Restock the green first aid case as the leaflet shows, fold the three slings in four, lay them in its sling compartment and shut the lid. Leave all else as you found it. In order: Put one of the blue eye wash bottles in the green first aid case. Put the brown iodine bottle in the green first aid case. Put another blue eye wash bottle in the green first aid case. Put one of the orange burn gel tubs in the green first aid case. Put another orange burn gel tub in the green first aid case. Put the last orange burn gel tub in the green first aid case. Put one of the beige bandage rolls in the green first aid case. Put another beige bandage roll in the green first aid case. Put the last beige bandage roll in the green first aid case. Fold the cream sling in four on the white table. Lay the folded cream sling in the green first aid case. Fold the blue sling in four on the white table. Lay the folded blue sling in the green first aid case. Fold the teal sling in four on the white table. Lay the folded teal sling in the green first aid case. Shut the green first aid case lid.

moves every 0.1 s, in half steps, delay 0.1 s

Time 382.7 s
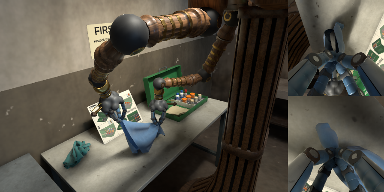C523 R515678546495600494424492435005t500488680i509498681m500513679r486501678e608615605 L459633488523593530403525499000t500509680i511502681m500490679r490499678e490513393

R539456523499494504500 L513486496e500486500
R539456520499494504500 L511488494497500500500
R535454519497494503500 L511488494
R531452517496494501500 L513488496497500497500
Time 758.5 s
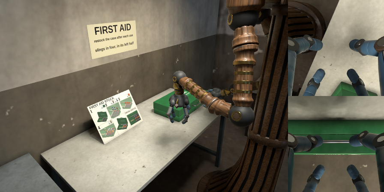C523 R625684645440559555422443476080t500450679i550500679m500550679r450500678e737599544 L549664534501600500412501452080t500550679i550500679m500450679r450500679e607615452

R520458511487500487500e517492506
R520458511487500487500e511496506
R518456507489500489500e513498510
R520456509489500486500
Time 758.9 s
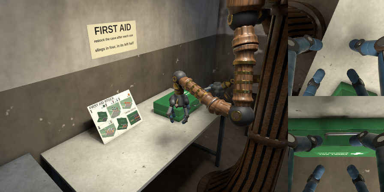C523 R629676646446568549417448480080t500450679i550500679m500550679r450500678e741596546 L549664534501600500412501452080t500550679i550500679m500450679r450500679e607615452

R521456510489500486500
R518458510487500487500
R517462509489500489500
R514468509490500490500
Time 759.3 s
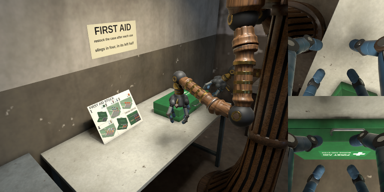C523 R634666648454578542412456485080t500450679i550500679m500550679r450500678e744597549 L549664534501600500412501452080t500550679i550500679m500450679r450500679e607616452

R510478507493500493500
R507486504496500496500
hold
hold
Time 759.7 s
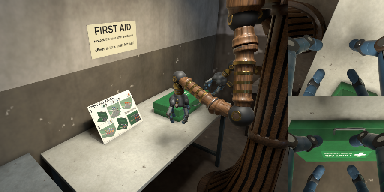C523 R636662649457582538410459487080t500450679i550500679m500550679r450500678e743599552 L549664534501600500412501452080t500550679i550500679m500450679r450500679e607616452

hold
hold
hold
hold
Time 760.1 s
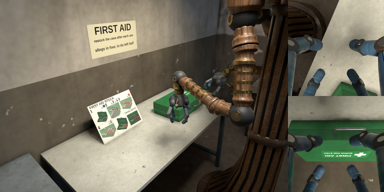C523 R636662649458582538410459487080t500450679i550500679m500550679r450500678e743599552 L549664534501600500412501452080t500550679i550500679m500450679r450500679e607616452

hold
hold
hold
hold
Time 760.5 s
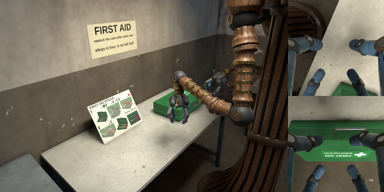C523 R636662649458582538410459487080t500450679i550500679m500550679r450500678e743599552 L549664534501600500412501452080t500550679i550500679m500450679r450500679e607616452

done
